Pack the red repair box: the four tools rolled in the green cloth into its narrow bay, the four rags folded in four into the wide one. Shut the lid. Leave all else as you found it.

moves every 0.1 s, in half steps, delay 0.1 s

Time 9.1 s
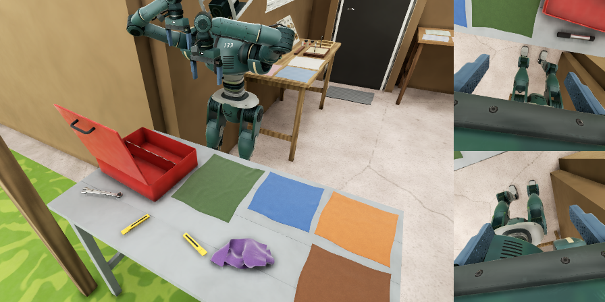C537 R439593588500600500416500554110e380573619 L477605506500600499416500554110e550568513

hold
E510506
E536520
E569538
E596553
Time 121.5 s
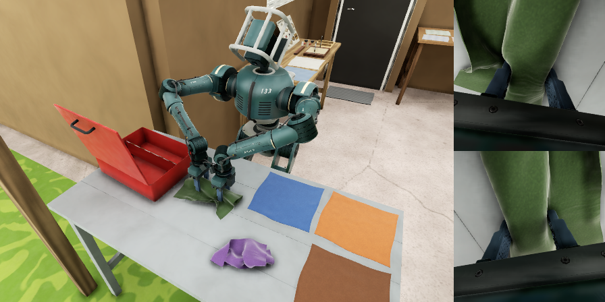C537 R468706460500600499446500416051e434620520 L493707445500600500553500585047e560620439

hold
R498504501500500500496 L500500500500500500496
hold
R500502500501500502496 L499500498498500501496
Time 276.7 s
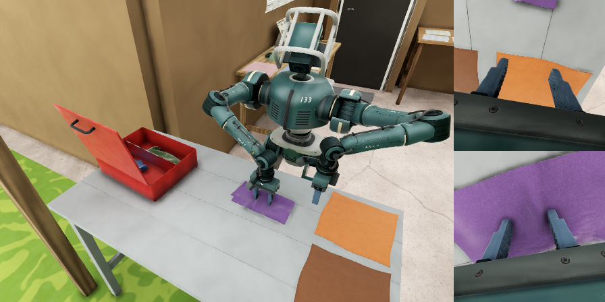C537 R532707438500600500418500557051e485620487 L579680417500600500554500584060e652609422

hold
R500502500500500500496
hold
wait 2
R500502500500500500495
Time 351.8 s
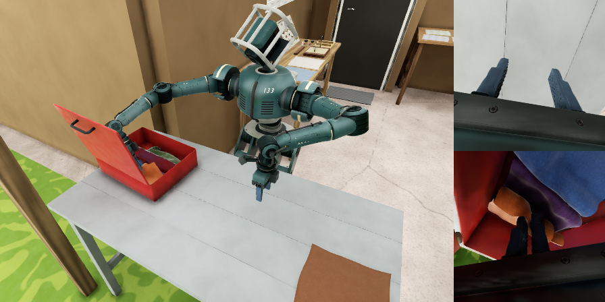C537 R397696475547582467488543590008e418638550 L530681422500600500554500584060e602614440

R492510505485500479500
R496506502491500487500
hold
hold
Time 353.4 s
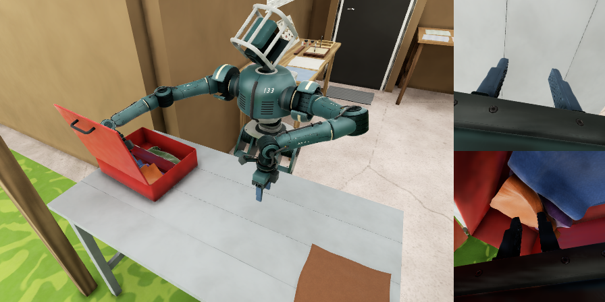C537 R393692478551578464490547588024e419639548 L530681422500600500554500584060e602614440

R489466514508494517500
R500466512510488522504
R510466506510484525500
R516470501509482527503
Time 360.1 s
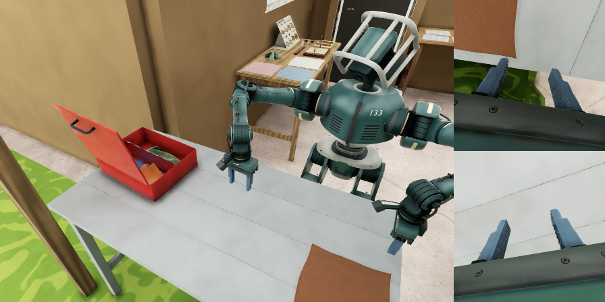C537 R507669422500600500418500557060e514613497 L623681368500600500554500584060e694614386

E585500
E608500
E612500
E597500
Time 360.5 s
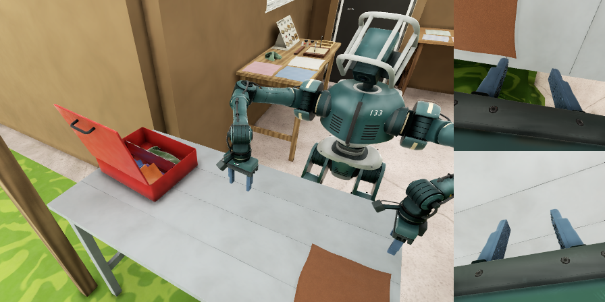C537 R507669422500600500418500557060e514613497 L623681368500600500554500584060e694614386

E566500
hold
hold
hold
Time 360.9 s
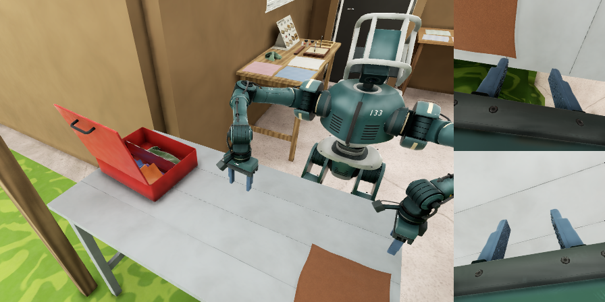C537 R507669422500600500418500557060e514613497 L623681368500600500554500584060e694614386

hold
hold
hold
R532512477500478500500 L495506493
R566524453500456500497 L488512485500500500497
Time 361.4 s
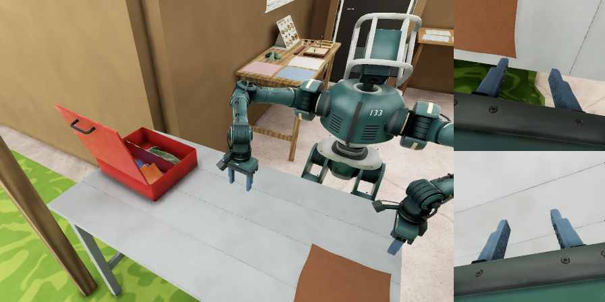C537 R508669422500600500417500556060e514614495 L623681368500600500554500584060e694614386

R581530443500446500500 L486514480
R579528444500446500500e527506442 L487514482
R578526446500446500500 L487512483
R580526446500446500500 L487512482
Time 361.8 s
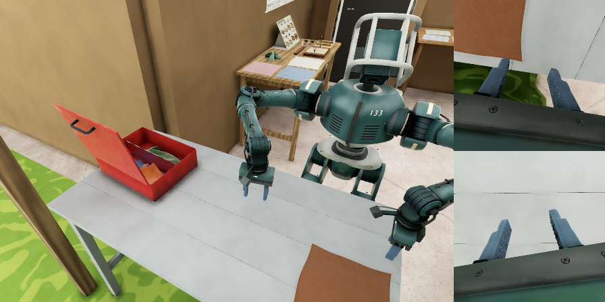C537 R525675410500600500402500519057e520616482 L620684365500600500554500584057e690616385

R577528445500448500500 L487514482
R577528445500446500497 L485512482500500500497
R578528446500446500500e548516441 L485512482
R578528446500446500500e554514441 L487514482
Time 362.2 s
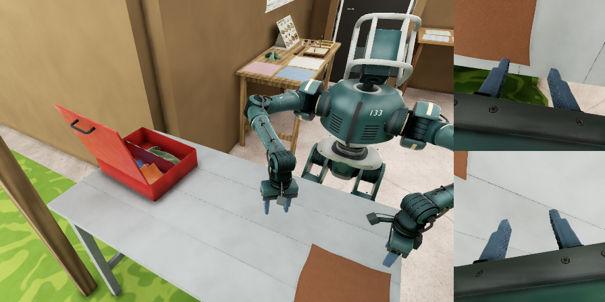C537 R541681398500600500402500479054e529620469 L617687361501600500554499584054e686618384

R575526445498448501500 L487514483
R577528445500446500500 L487512483
R580528446500446500500 L485512482
R578528446500448500496 L485512482498500501496
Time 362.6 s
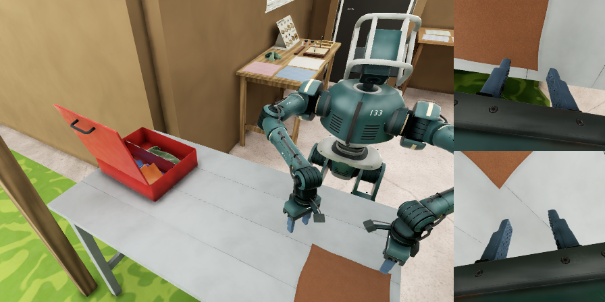C537 R558687386500600501418500442054e543626457 L614690357501600500554499584054e681620383

R577528445497446499500 L487514482
R574524448497450499500 L489512483
R546514469498468501500 L492508490
R515506490
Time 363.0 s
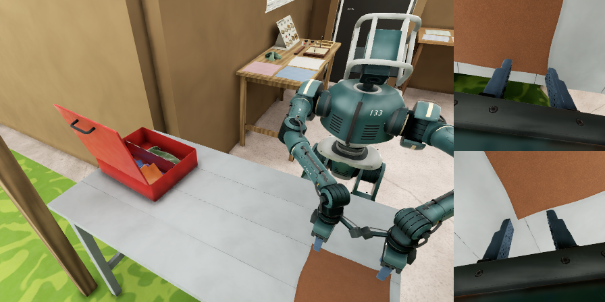C537 R574692375500600500445500417050e560632448 L611692353500600500554500584050e678622383

R497500499
hold
hold
hold
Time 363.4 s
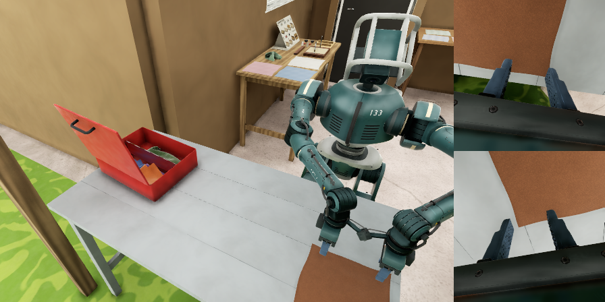C537 R575693375500600500446500416050e560632448 L611693353500600500554500584050e678622383

hold
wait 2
R499524496 L500524500e496504500
R496550495 L500550500e493516498
R499562496 L499562498e490524497
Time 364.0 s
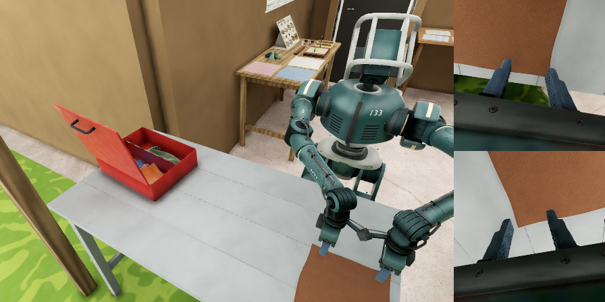C537 R574696374500600500446500416050e562635448 L611696353500600500554500584050e677623383

R499556496 L501556497
R499538498 L500538500
R500522500 L500522500
R500512500 L500512500
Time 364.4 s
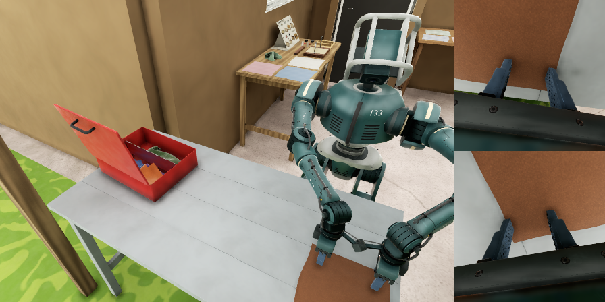C537 R574706374500600500446500416050e564640447 L611706353500600500554500584050e676627382

R500512500 L500510500
L500508500
hold
hold
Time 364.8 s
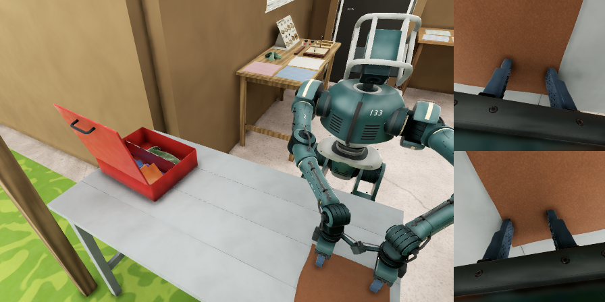C537 R574708374500600500446500416050e564641447 L611708353500600500554500584050e675628382

R506502515e474486504 L506502515
R511502530500502500500 L511502530500502500500
R513502540 L514502537
R515502539502502499500 L514502535500502500500
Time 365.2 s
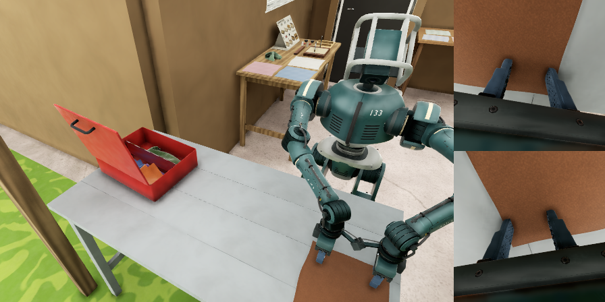C537 R576708379500600500446500416050e556637450 L613708358500600500555500584050e679627382

R515502539502504499500 L515502535
R515502539 L514502535500502500500
R515502539500502500500 L514502535500504500500
R514502537500502500500 L514502535e518490502
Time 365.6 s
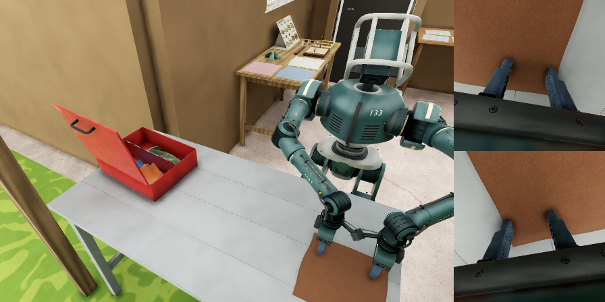C537 R579708387500600500444500417050e548635453 L616708365500600499556500583050e683626383

R514502537500502500500 L515502535502502499500e516488502
R514502537500502500500 L514502535502502499500
R515502539e481486512 L514502537
R514502537502502499500 L514502535500502500500
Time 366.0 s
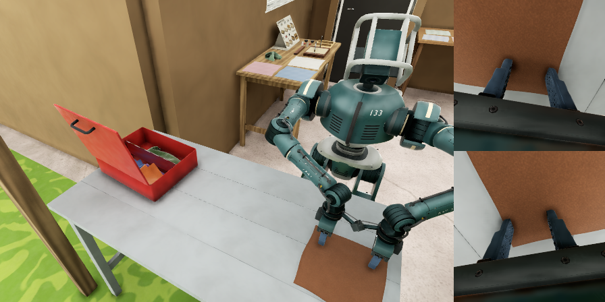C537 R582708396500600500443500418050e543633456 L619708373500600500557500582050e687624383

R514502537502504499500 L514502535
R514502537 L514502535500504500500
R514502537500502500500 L514502535
R514502537 L515502535
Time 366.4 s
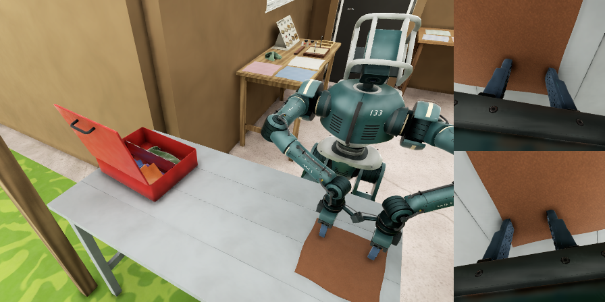C537 R586708404500600500441500419050e539631459 L621708381500600500559500581050e690623383

R514502537501502502500 L514502535500502500500
R512500536 L513500534
R506484521500502500500e492482507 L508484521500502500500
R499468503500500500503 L501466502500500500503
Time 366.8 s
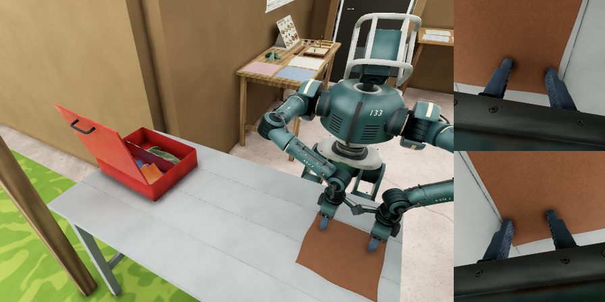C537 R588707411500600500440500420050e537629460 L624707387500600500560500580050e693622384

R488460481500498500500 L490460480500498500500
R478464466502496499504 L484466463502496499504e490484502
R469468454500494500500 L477468451500494500500e483484500
R467472453500492500503 L475472447500492500504e480490499
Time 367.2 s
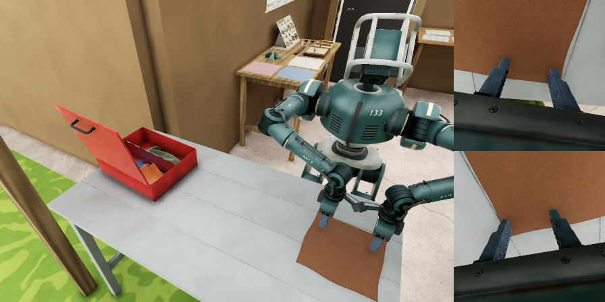C537 R584699404500600500442500419057e538626460 L621699380500600500558500582056e691619384

R467472448500492500500 L475472445500492500500e478494498
R469476452500492500500 L477476451500494500500e476496499
R480486471 L484484470
R492494490 L494494490
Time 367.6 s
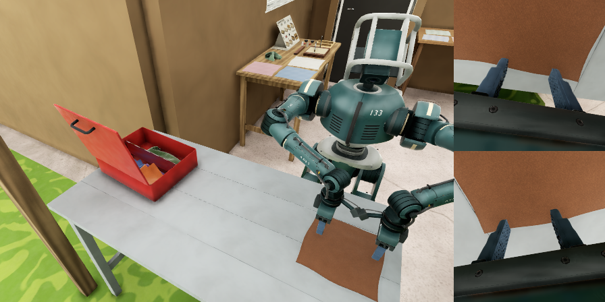C537 R578694395500600501446501416060e540626458 L616694371500600500554500584060e687618384

hold
R500500500
R500506500 L499506498
R498526494 L497526497
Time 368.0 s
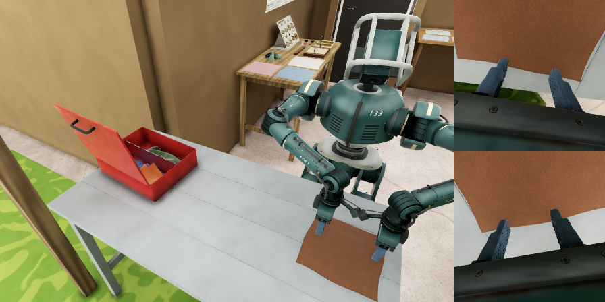C537 R578694395500600500446500416060e540626458 L616694370500600500554500584060e687618384

R496546489 L492546497
R494554490 L490554497
R495550491e507524495 L490550497
R498534494e507514495 L495536498
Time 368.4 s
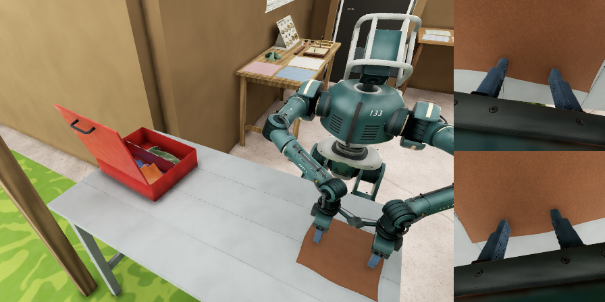C537 R577704393500600500446500416060e542632457 L614704370500600500554500584060e683623383

R499520496e505510496 L499520498
R499514498e502506499 L500512500
R500512500 L500512500
hold
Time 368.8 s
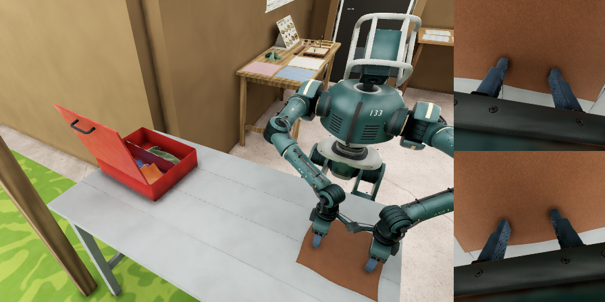C537 R576708393500600500446500416060e543633456 L614708370500600500554500584060e683625383

hold
R500504500 L500504500
hold
R500504500500500500495 L500504500500498500495
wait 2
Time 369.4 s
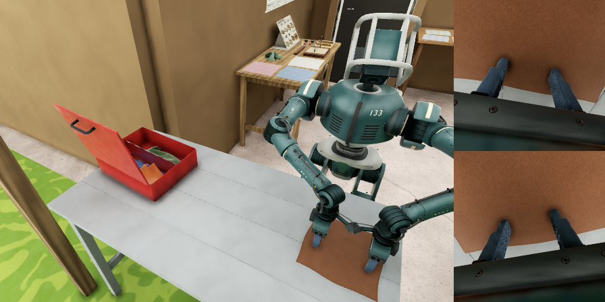C537 R577708393500600500446500416055e543633456 L614708370500600500554500584055e683625383

hold
R498504501500500500496 L500504500500502500496
hold
L500504500500500500500
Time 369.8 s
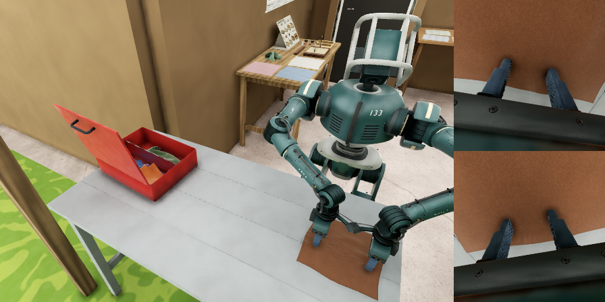C537 R577708393500600500446500416051e543633456 L614708370500600500554500584051e683625383

R500504500500500500496 L500504500500500500495
hold
hold
hold
R497504499500500500496 L500504500500500500497
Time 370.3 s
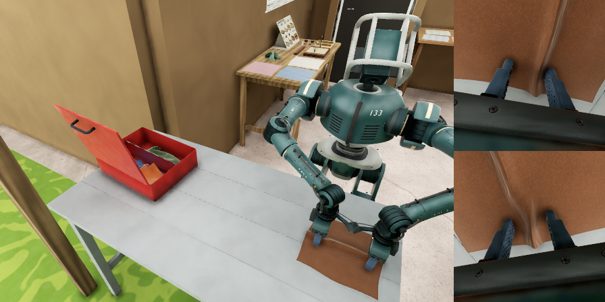C537 R577708393500600500446500416047e543633456 L614708370500600500554500584047e682625383

hold
hold
hold
R500504500500500500496 L500504500500500500495
hold
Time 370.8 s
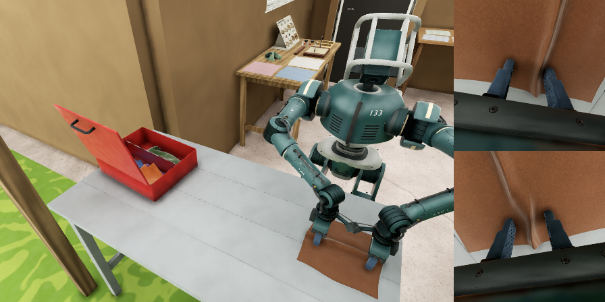C537 R577708393500600500446500416040e542633456 L614708370500600500554500584040e682625383

hold
hold
R500504500500500500490 L502504499500500500491
R500504500500500500490
hold
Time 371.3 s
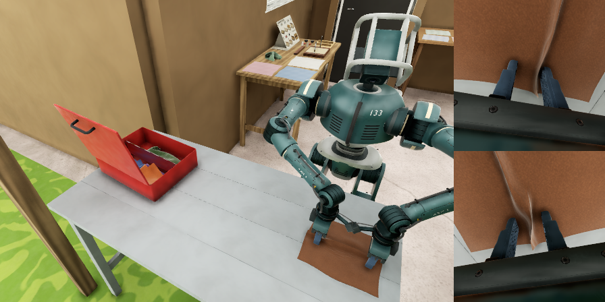C537 R577708393500600500446500416029e542633456 L614708370500600500554500584030e683625383

R497504499500500500503
R497504499500500500494 L500504500500500500494
hold
hold
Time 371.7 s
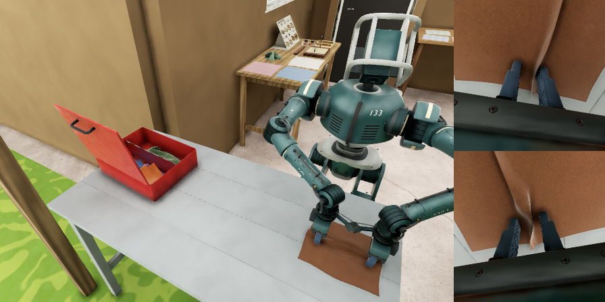C537 R577708393500600500447500415029e542633456 L614708370500600500554500584024e683625383

hold
hold
hold
R500504500500502500492 L499504498502500499491
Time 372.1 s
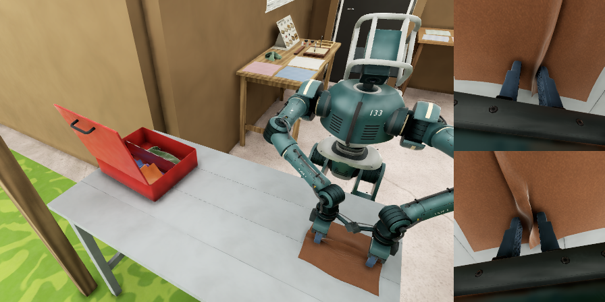C537 R577708393500600500447500415024e542633456 L614708370500600499554500584024e683625383

hold
L500504500500500500500
hold
L502504499
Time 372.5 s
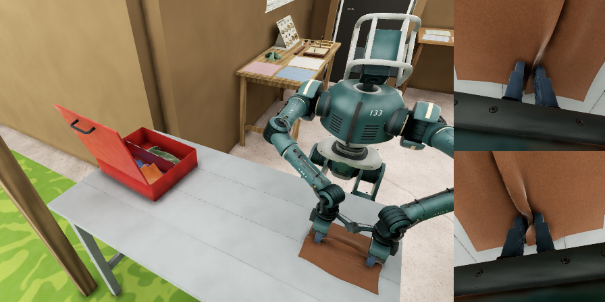C537 R577708393500600500446500416016e542633456 L614708370500600500554500584016e682625383

hold
R498504501500500500492 L502504499500500500492
R498504501500500500492 L502504499500500500492
R497504499500500500494 L502504499500500500494
hold
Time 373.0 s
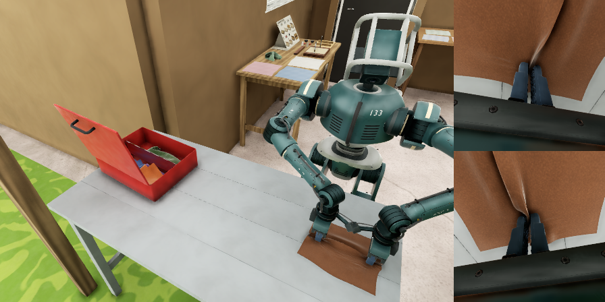C537 R577708393500600500446500416004e542633457 L614708370500600500554500584004e683625383

R498504501501500502495 L501504497500500500495
hold
hold
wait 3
R498486501 L501486497
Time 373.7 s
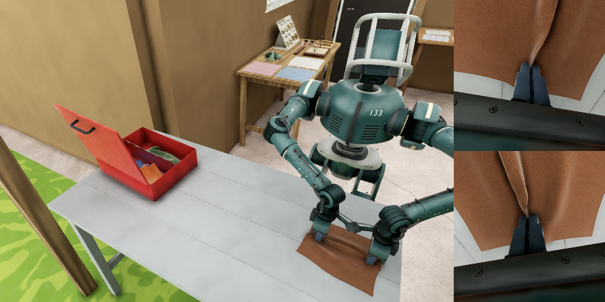C537 R577708393500600500446500416002e543633456 L614708370500600500554500584002e683625383

R498468501 L501468497e505482502
R500456500 L500456500e506472504
R500456500 L501456502
R498458501 L500458500
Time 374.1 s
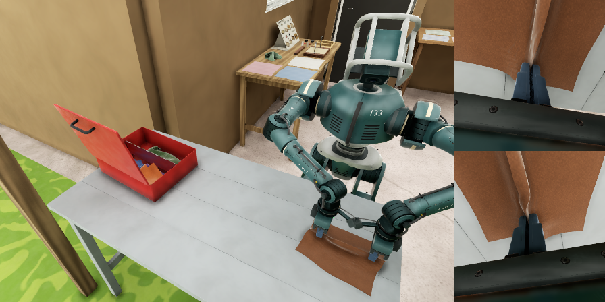C537 R576700393500600500446500416002e542629457 L614700370500600500554500584002e684621383

R496458501 L496458500
R493456505 L493458503
R488456509 L488456507
R482456513e484472515 L483456511
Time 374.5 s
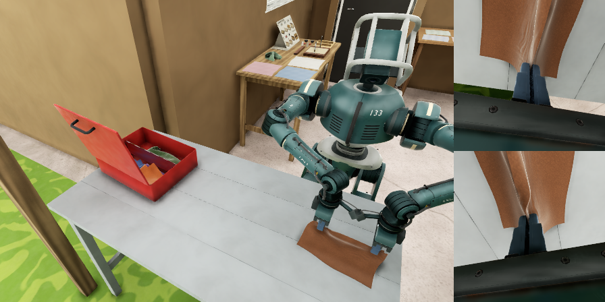C537 R575691394500600500446499416002e540625459 L613691370500600500554500584002e684617384

R478456515e482468520 L477456513
R474456516 L475456514
R475458518 L476456516
R474458516502500499500 L476456516e479478506
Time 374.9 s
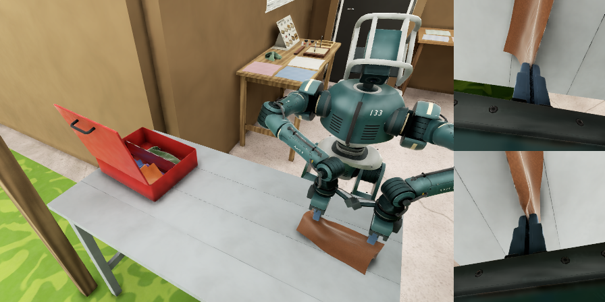C537 R570681397500600500446500416002e536619463 L608681373500600500554500584002e681613385

R478460515 L478460515e479476508
R486476509 L486476508
L494492502502500499500
R500500500
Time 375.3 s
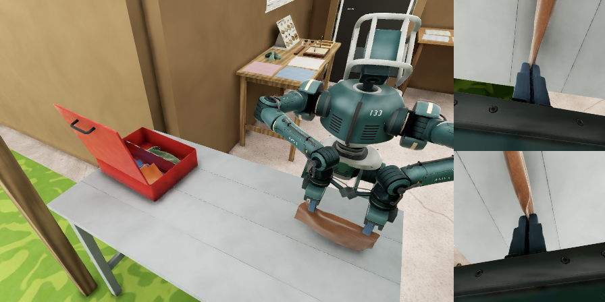C537 R567676399500600500446500416002e534616466 L604675375500600500554500584002e678610386

hold
hold
hold
hold
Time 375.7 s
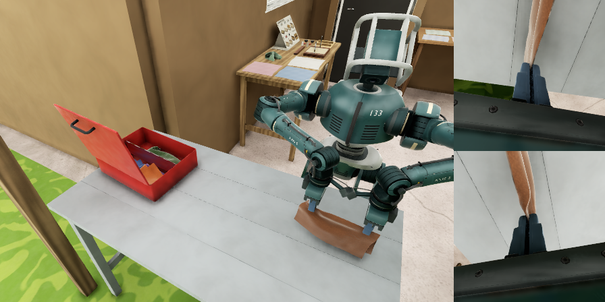C537 R567676399500600500446500416002e534616466 L604676375500600500554500584002e678610386

hold
hold
hold
hold
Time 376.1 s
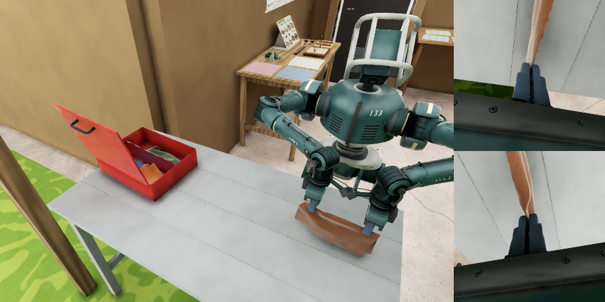C537 R567676399500600500446500416002e534616466 L604676375500600500554500584002e678610386

hold
hold
hold
hold
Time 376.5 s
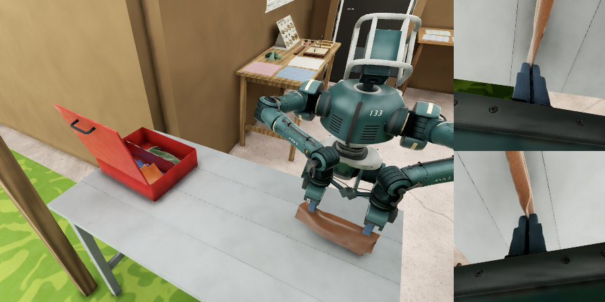C537 R567676399500600500446500416002e534616466 L604676375500600500554500584002e678610386

hold
hold
hold
hold
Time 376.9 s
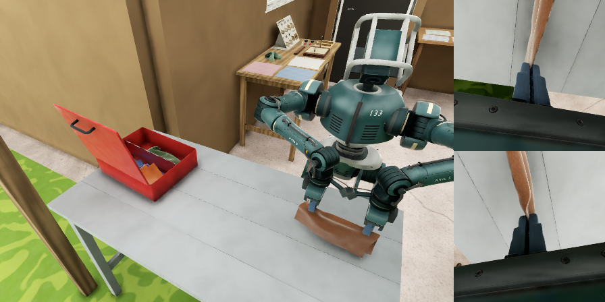C537 R567676399500600500446500416002e534616466 L604676375500600500554500584002e678610386

hold
hold
hold
hold
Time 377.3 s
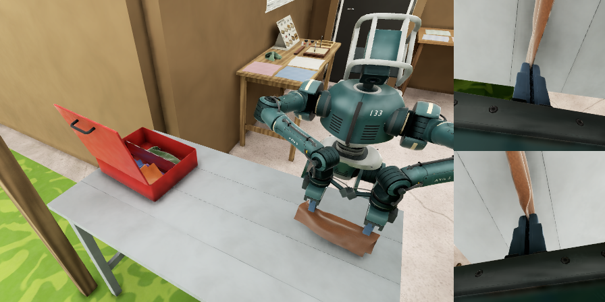C537 R567676399500600500446500416002e534616466 L604676375500600500554500584002e678610386

hold
hold
hold
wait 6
R492520507495500504500 L495520508494500502500
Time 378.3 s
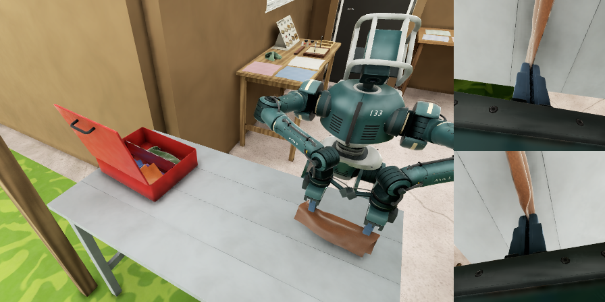C537 R567676399500600500446500416002e534616466 L604676375500600500554500584002e678610386

R487540518490500506500 L490540519490500506500
R496546527490500506500 L497546525490500506500
R507540529490500506500 L509542529490500506500
R516538530488500509500 L519540531488500507500
